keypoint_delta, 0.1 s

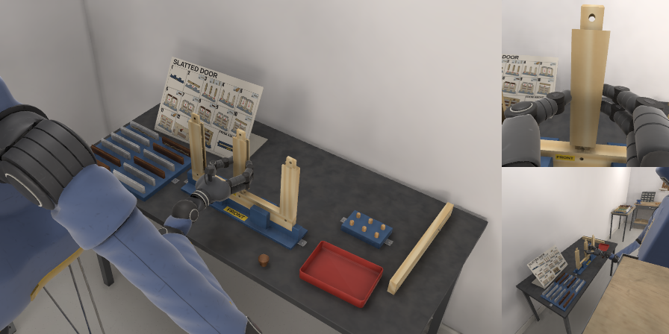R -33 1140 1378, 57 -1 82, 82 0 -57, 42, tips 0 -32 176, 15 32 177, -15 32 177. Base. Camera 1331, 0 64 77, 100 0 0

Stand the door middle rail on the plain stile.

R499514500513501492488501509t500524492i500480494m500480494 B500500500
